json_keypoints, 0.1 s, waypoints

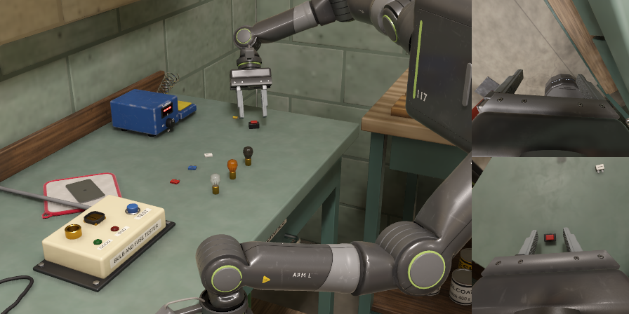R 317 -592 943, 11 54 -84, 98 -19 1, 52. L 640 234 852, 0 0 -100, 0 -100 0, 110. Camera 837 961 1576, -26 -87 -42, -95 30 -2
{"right": {"points": [303.3, -656.9, 1043.0, 281.4, -585.5, 942.5, 351.7, -599.2, 943.0]}, "left": {"points": [640.7, 233.4, 972.0, 640.5, 168.7, 851.8, 640.5, 298.7, 852.2]}}

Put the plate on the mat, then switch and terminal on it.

{"right": {"points": [300.4, -658.0, 1039.9, 278.0, -587.1, 939.2, 348.3, -600.4, 939.6]}, "left": {"points": [641.0, 233.8, 971.6, 640.9, 168.9, 851.5, 640.9, 298.9, 851.7]}}
